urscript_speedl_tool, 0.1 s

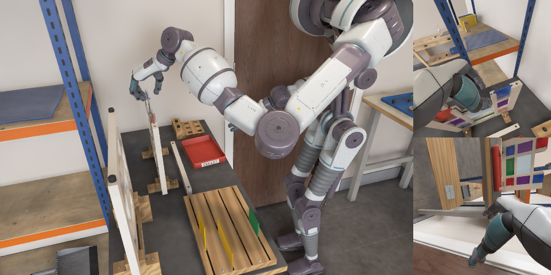R 159 794 1413, -45 69 57, -78 1 -62, 119, tips 21 -14 152, 30 130 154, 6 130 154. L -235 455 1068, -6 94 33, 97 -2 24, 32, tips 30 -31 154, 30 -83 155, 6 -84 155. Base. Camera 774, -2 53 85, 100 4 0

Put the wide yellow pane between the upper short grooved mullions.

speedl(in_tool([0.000, 0.000, 0.000, 0.00, 0.00, 0.00]), a=5) # right
rq_move(0) # right
set_thumb([0.000, 0.000, 0.000]) # right
set_index([0.000, 0.000, 0.000]) # right
set_middle([0.000, 0.000, 0.000]) # right
speedl(in_tool([-0.201, 0.082, -0.090, 0.01, -0.19, -0.01]), a=5) # left
rq_move(185) # left
set_thumb([0.000, 0.000, 0.000]) # left
set_index([0.000, 0.000, 0.000]) # left
set_middle([0.000, 0.000, 0.000]) # left
set_base([0.000, 0.000, 0.00])
